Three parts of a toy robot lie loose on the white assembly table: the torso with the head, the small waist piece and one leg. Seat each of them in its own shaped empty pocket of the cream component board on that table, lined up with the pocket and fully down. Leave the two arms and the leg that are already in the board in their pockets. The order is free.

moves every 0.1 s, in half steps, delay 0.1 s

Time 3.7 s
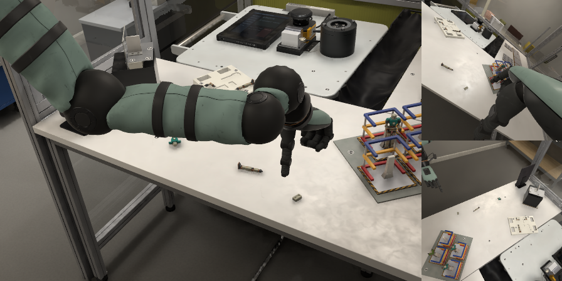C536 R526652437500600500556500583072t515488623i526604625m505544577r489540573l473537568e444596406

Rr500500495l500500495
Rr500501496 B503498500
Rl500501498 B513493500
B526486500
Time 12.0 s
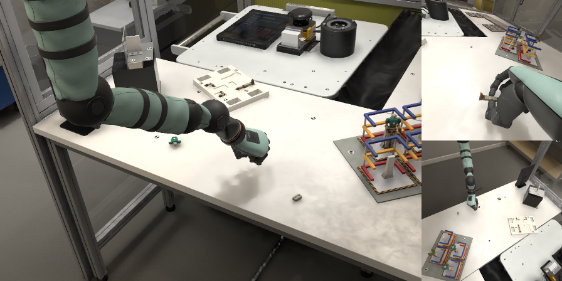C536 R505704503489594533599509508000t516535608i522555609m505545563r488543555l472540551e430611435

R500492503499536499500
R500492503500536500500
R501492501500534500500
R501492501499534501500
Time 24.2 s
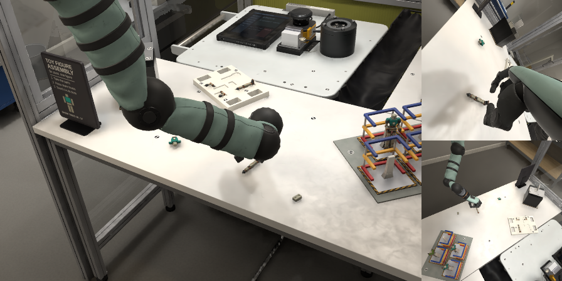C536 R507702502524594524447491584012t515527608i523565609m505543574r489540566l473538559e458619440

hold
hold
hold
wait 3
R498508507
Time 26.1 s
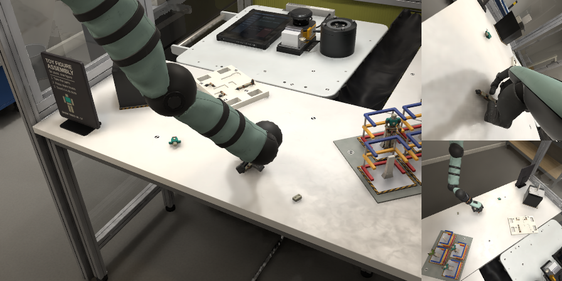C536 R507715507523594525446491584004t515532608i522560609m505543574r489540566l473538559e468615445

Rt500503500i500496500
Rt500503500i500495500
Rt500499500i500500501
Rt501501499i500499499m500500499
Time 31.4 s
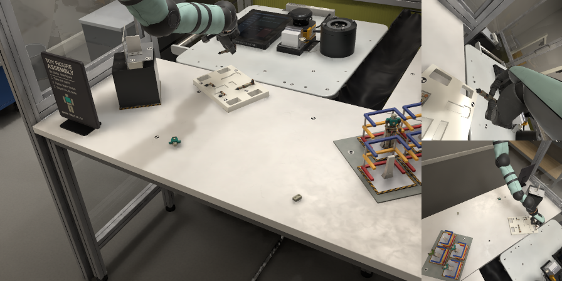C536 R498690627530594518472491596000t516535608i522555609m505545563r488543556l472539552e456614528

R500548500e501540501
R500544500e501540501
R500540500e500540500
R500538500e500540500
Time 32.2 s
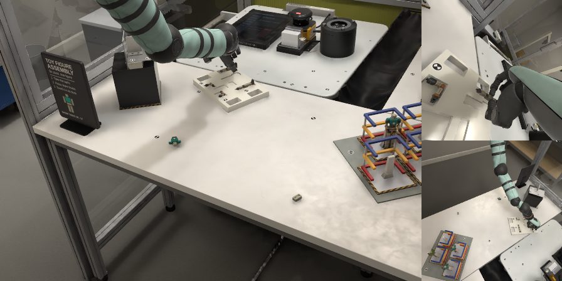C536 R498704627530594518472491596000t516535608i522555609m505545563r488543556l472539552e456630527

hold
hold
hold
Rt500506498l500501499
hold
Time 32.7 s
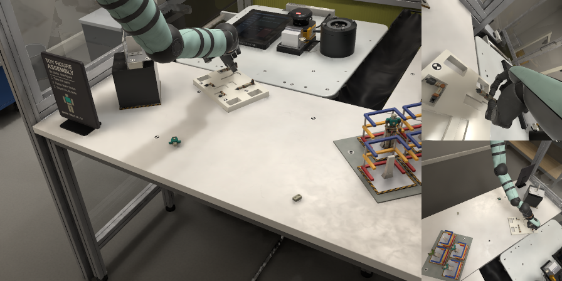C536 R498704627530594518472491596000t515535608i522555609m505545563r488543556l472540551e456630528

hold
R500502497500498500500
R502504493499496501500
R505508490499494501500
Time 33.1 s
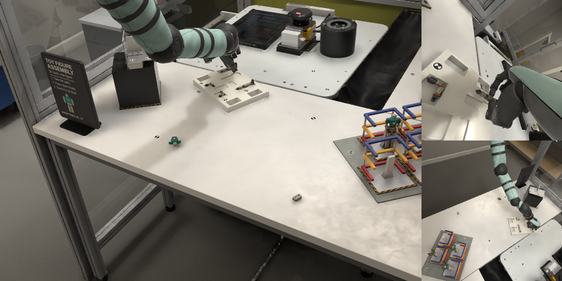C536 R498705627529594518470491595000t515535608i522555609m505545563r488543556l472540551e457630527

R505510490499494501500
R503514492
R502516496499498499500
R501514499499498499500
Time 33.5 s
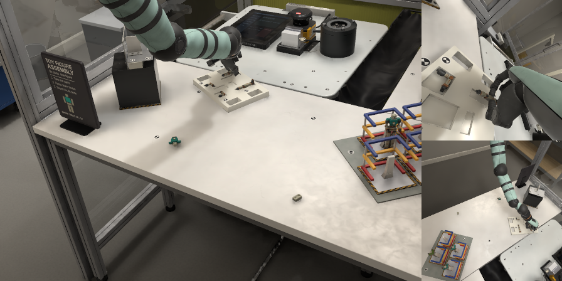C536 R499708625529594517468492594000t515535608i522555609m505545563r488543556l472540551e458629528

R500510500
R500510500
R500508500
R500504500
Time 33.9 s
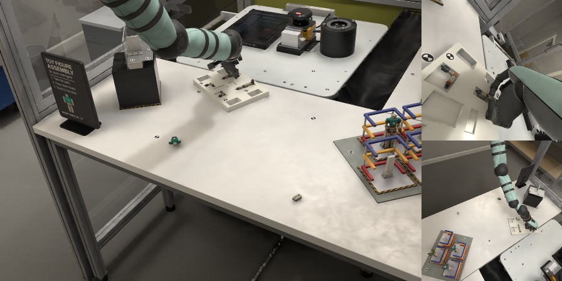C536 R499710625529594518467492594000t515535608i522555609m505545563r488543556l472540551e459628529

hold
hold
R500500500500502500500
R501496501500504500500
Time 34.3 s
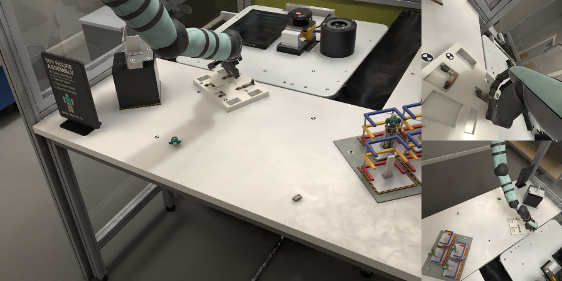C536 R499709625529594517468492594000t514535608i522555609m505545563r488543556l472540551e459628529

R500496503500506500500
R501498504500508500500
R501500501
R503502500
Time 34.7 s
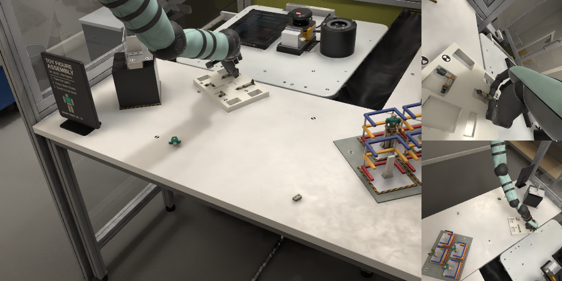C536 R499709626529594516472492596000t514535608i522555609m505545563r488543556l472540551e458628529

R503504500
R503506500
hold
hold
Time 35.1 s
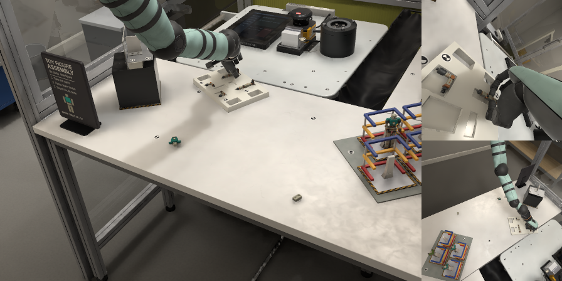C536 R499709626529594516472492596000t514535608i522555609m505545563r488543556l472540551e458628529

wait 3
Rt501503499i500497499
Rt500501500i500499500
R501504499t500499500i500501500
hold
Rt500499500i500502500
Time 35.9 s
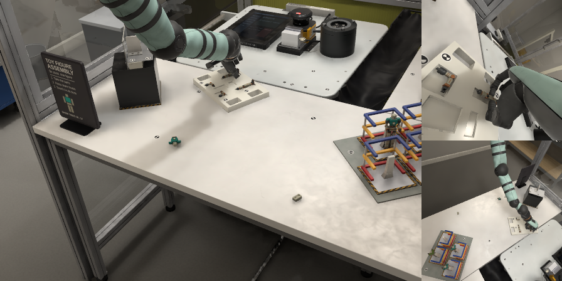C536 R499710626529594516472492596002t514534608i522555608m505545563r488543556l472540551e458628529

R500500500t500499500
R500494500t500495501i500505501
R500488500t500496500i500505500
R500478500i500504500m500499504r500499504l500499503
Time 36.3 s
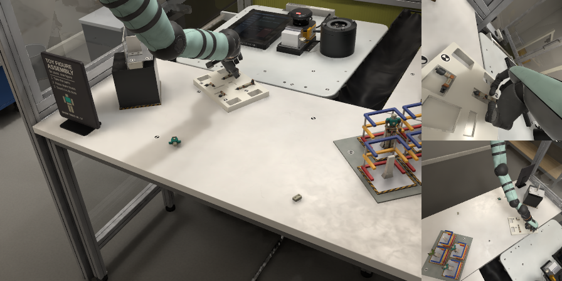C536 R499708626529594516472492596007t514530608i522560609m505545563r488543556l472540551e458629528

R500470500t501500500m500498507r500498506l501498505
R500472500i500501501m500498507r500497507l501498506
R500478500i500501501m500500506r500499505l500499505
R500486500m500501505r500500504
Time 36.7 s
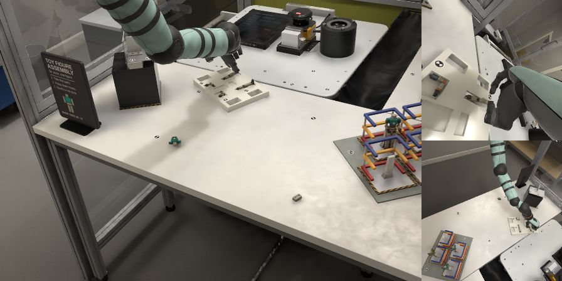C536 R499703626529594516472492596008t515530608i522562609m505542571r489540563l473538557e456630526

Rl500500502
hold
Rr500500501
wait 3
R500504500t500499500i500502500
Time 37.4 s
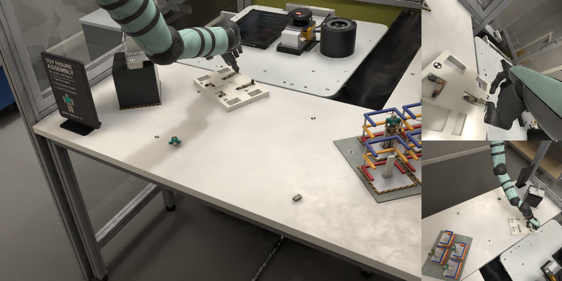C536 R499702626529594516472492596008t515530608i522562610m505543574r489540566l473538559e456630526

R500510500t500497500i500503500
R497516500503500500500
R497520500t501500500i500501500
R497522497t500501500i500499500
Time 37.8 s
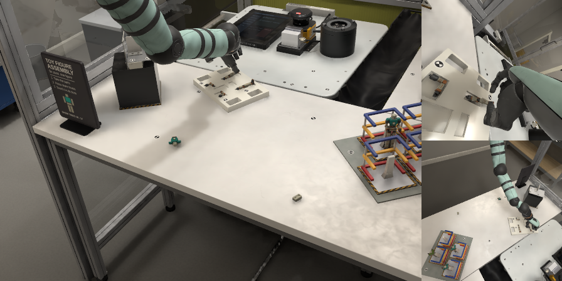C536 R499705625529594517472491596012t515528608i523565610m505543574r489540566l473538559e456630527

R500518500t500502500i500498500
R500516500t500505500i500495500
R500512500i499495500
Ri499495500
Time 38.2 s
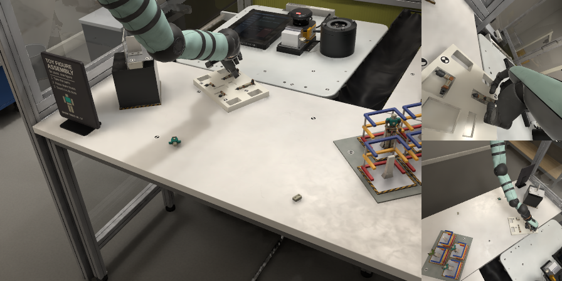C536 R499709625529594517472491596005t515532608i522560610m505543574r489540566l473538559e457629528

Rt500497500i500495500
Ri499495500
Ri499495500
Ri499495500
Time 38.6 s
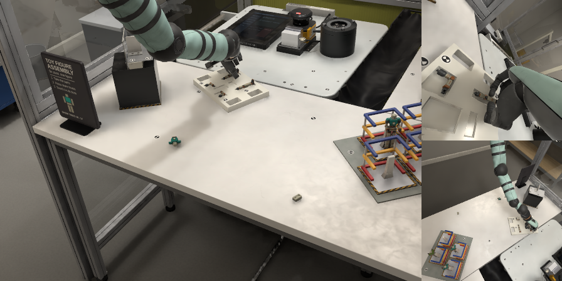C536 R499709625529594517472491596005t515529608i521554610m505543574r489540566l473538559e457629528

Rt500503500i500499499
Rt501507499i500497498m500500499r500500499l500500499
Rt501509498i500496497m500500497r500500497l500500497
Rt501506498
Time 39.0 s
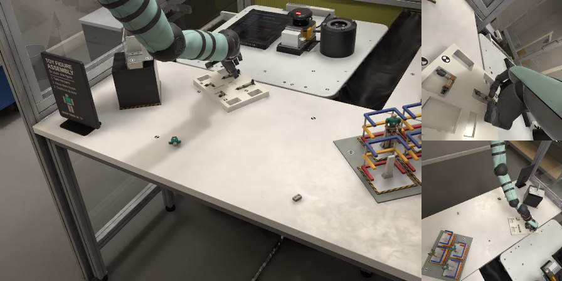C536 R499709625529594517472491596001t515532608i521553609m505543573r489540565l473538558e457629528

Rm500500497r500500497l500500498
Rm500500497r500500497l500500498
Rm500500497l500500498
Rm500500497r500500497l500500498
Ri500495497m500500497l500501498
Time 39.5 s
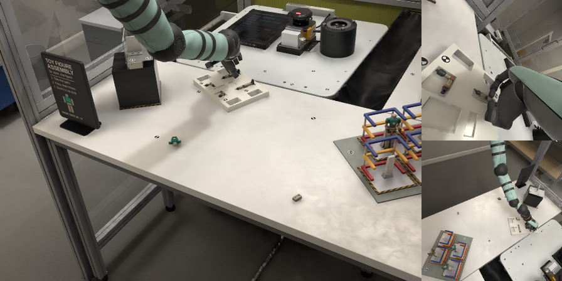C536 R499709625529594517472491596001t515533608i521553610m505544566r489540559l473539553e457629528

Rm500500497r500501497l500501498
Rm500500497l500501498
Ri500494496r500501498l500501498
Rm500501498r500501498
R500502500500496500500t501505498r500501499l500501499
R500504497m500501499r500501499
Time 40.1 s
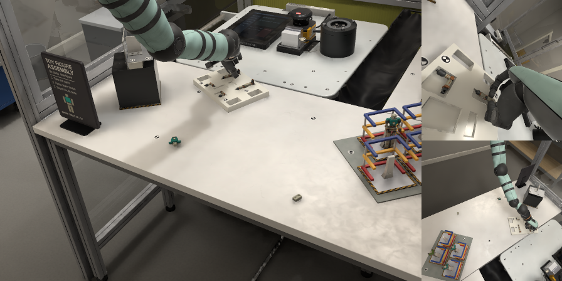C536 R499709625529594518470491595001t515532608i521553609m505544563r488542556l472540551e458629528

R500506497500498500500t501506498
R499506499
R499506499
hold
hold
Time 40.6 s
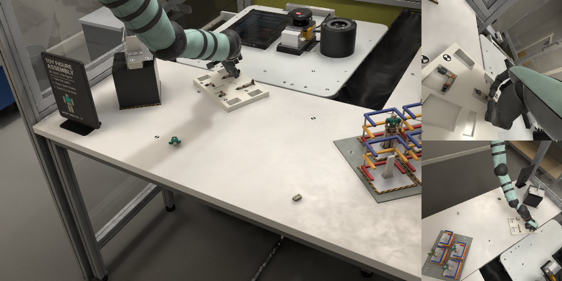C536 R499709625529594518470491595001t515533608i521553609m505545563r488543556l472540551e458628528

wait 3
R499504499
R499502499t501504499i500496498
Rt500501500i500498499
R499502499t500499500i500500499
Ri500501500
Rt500499500
Rt500499500i500502500
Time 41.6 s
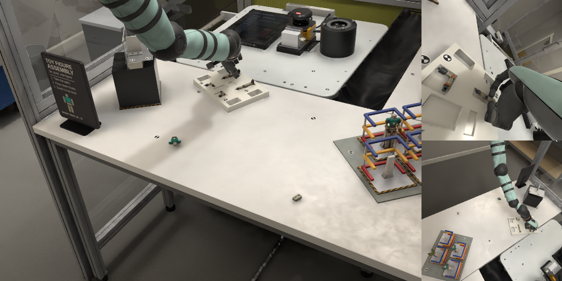C536 R499709625529594518470491595003t515531608i521554609m505545563r488543556l472540551e458629528

R500498500t500496500i500503500
R500492500t500494500i500507500m500499503r500499503l500499502
R500486500t500497500i500507500m500499506r500498506l501498505
R500478500t500500501m500500506r500497507l501497506
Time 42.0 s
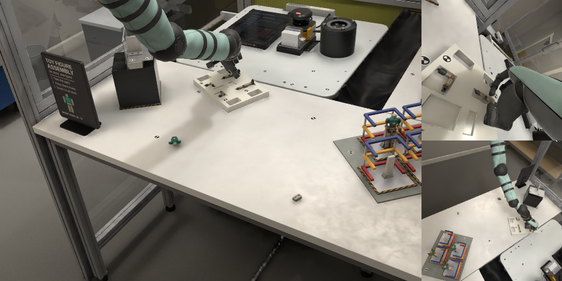C536 R499707625529594518470491595011t515527608i522561609m505544567r489541560l473538554e458629527

R500472500t500503501m500500506r500499506l500499505
R500472500t500503500m500500505r500500504l500500504
R500476500m500499504
R500484500r500500502
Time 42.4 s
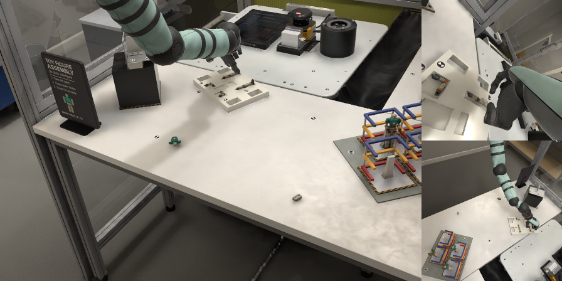C536 R499701625529594518470491595009t515530608i522562609m505544573r489540565l473538559e456631525

R500492500t500501500r500500501
Rm500500501
hold
hold
R501508501t500497500i500503500
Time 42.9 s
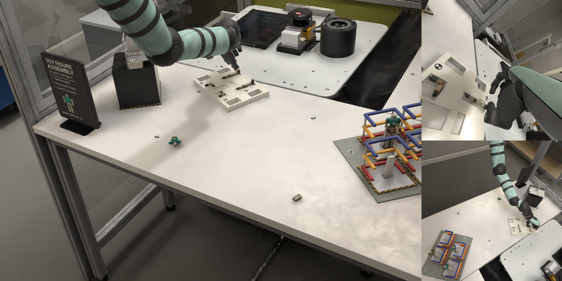C536 R499700625529594518470491595008t515530608i522562609m505543574r489540566l473538559e456631525

R501518501
R500524500
R500528500t500501500i500500501
R500526500t500501500
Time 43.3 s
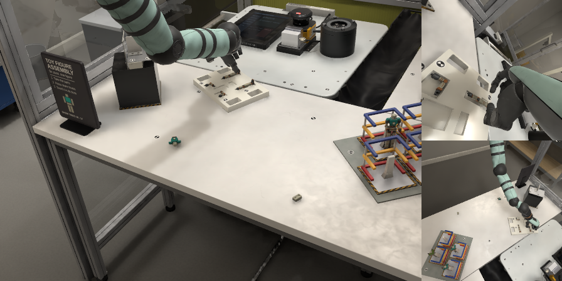C536 R499705625529594518470491595012t515528608i523565609m505543574r489540566l473538559e457630527

R500522500t500502500i500499500
R500516500t500505500i499496500
R500510500t500504500i499495500
R500506500t500503500i499495500
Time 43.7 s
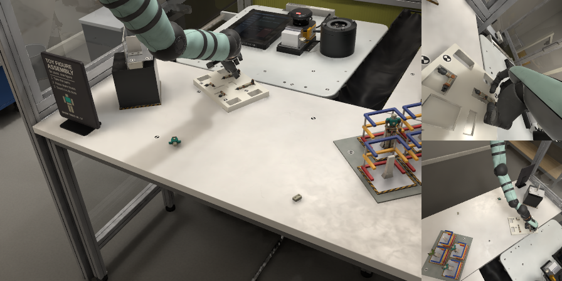C536 R499709625529594518470491595005t515532608i522561610m505543574r489540566l473538559e458628529

Rt500502500i499495500
Rt500502500i499495500
Rt500503500i499495500
Rt500499500i500499500
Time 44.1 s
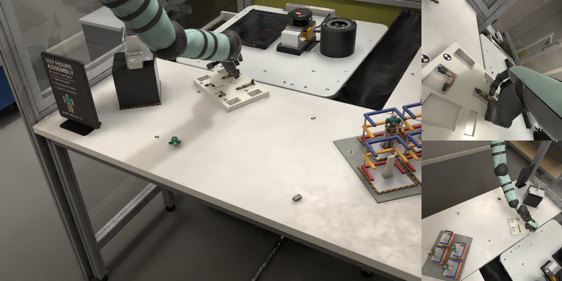C536 R499709625529594518470491595001t515534608i522556610m505543574r489540566l473538559e458628529

Rt501501499i500498499m500500499
Rt501504497i500496497m500500497r500500497l500500498
R500504500t501506497i500495497
Rm500500497r500500497l500500497
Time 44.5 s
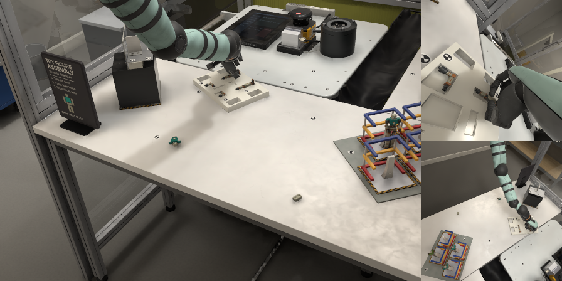C536 R499710625529594518470491595000t516534607i522554609m505543572r489540564l473538558e459628529

Rt501506498i500495498m500500497r500500497
Rm500500497l500500498
Rm500500497r500500497l500500498
Rm500500497r500501497l500500498
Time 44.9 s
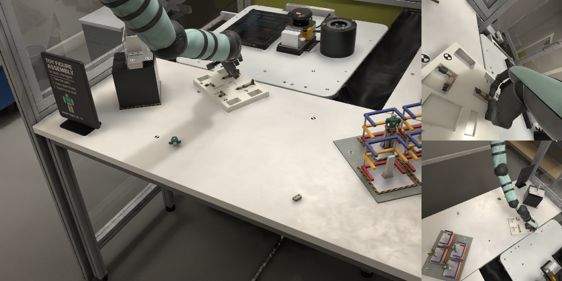C536 R499710625529594518470491595000t515534608i522554609m505543569r489540561l473538555e459628529

Rm500500497l500501498
Rm500500497r500501498l500501498
hold
Rm500501498r500501498l500501498
hold
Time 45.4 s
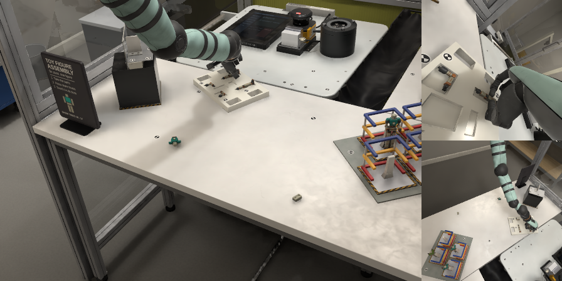C536 R499710625529594518470491595000t515534608i522554609m505544563r488542556l472540551e459628529

hold
R499502499500502500500t501503499i500497499
Rt500499500i500499500m500499501r500500501l500500501
Ri500501500
R501502499t500499500
